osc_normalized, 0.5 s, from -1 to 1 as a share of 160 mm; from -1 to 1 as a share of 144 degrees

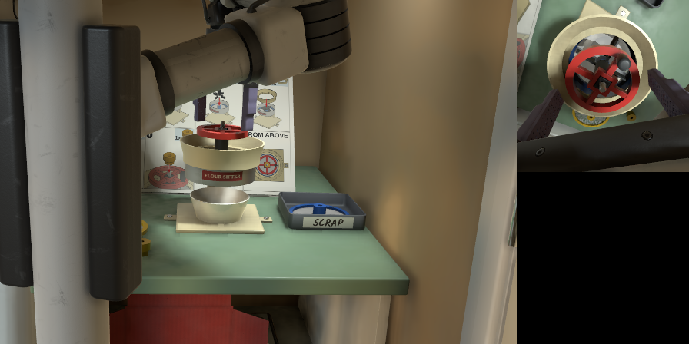R 786 -66 1044, -1 0 -100, -48 -88 1, 104. Base. Camera -232 -350 1221, 95 20 -25, 22 -97 6

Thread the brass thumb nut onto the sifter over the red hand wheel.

[-0.390, 0.122, 0.248, 0.000, -0.001, 0.058, -0.16, 0.000, 0.000, 0.000]
